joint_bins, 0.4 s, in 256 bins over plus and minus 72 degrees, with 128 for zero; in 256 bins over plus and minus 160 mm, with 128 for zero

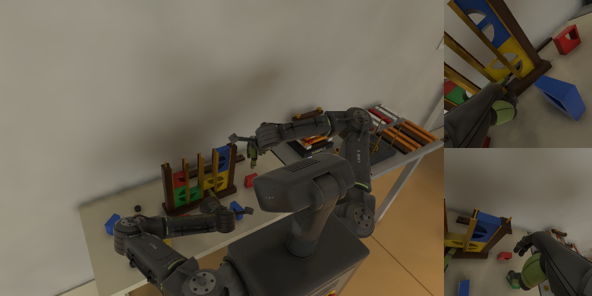R joints 119 43 -99 124 78 -98 106, 432 -171 990, 0 1 -100, 88 -47 -1, 38, tips 15 20 124, 23 73 125, 6 73 125, -10 40 66, -21 39 59. L joints 73 20 -104 120 15 -89 100, 429 -11 765, 25 -3 -97, -96 14 -25, 0, tips 27 -83 87, 28 -146 94, 5 -40 64, -10 -37 59, -21 -38 54. Torso joints 317. Base. Camera -190 346 1736, 64 -40 -66, -49 -87 5

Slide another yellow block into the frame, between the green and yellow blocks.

121 146 114 142 114 126 147 101 128 128 128 128 128 128 128 128 128 128 128 128 128 128 128 124 127 124 129 122 126 131 0 128 128 128 126 126 125 128 128 128 128 128 128 128 128 128 128 128 128 128
